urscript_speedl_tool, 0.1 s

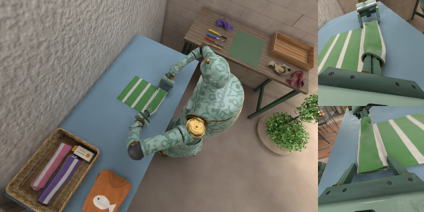R 165 1128 678, -43 50 -75, -87 -1 49, 90. L 42 1115 472, 39 45 81, 69 44 -58, 3. Base. Camera 1148, 11 90 43, 99 -12 0

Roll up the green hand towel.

speedl(in_tool([0.002, -0.019, -0.003, 0.00, 0.00, 0.00]), a=5) # right
rq_move(64) # right
speedl(in_tool([0.004, 0.005, 0.003, 0.00, 0.00, 0.00]), a=5) # left
rq_move(241) # left
set_base([0.000, 0.000, 0.00])
